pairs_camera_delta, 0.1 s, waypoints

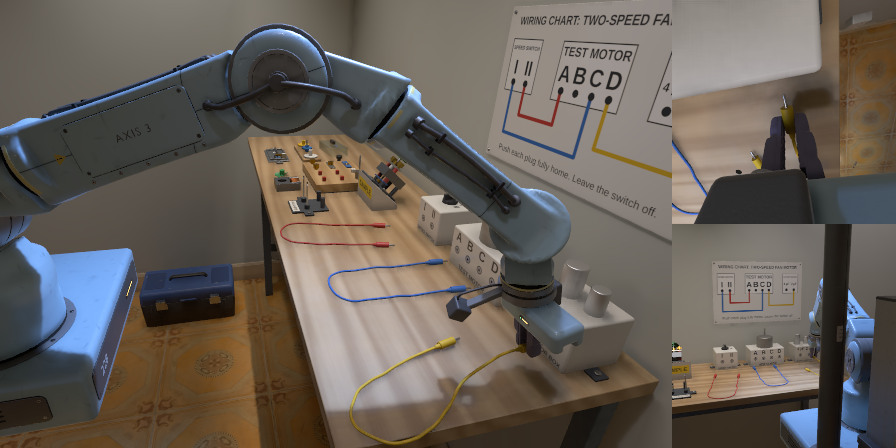R 270 165 583, 21 85 49, 28 42 -86, 11. Camera 439, 3 -90 -43

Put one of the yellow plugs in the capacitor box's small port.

position x=+8 y=-1 z=+2 rotation rx=+0.0 ry=+0.8 rz=+0.5 grip=-11
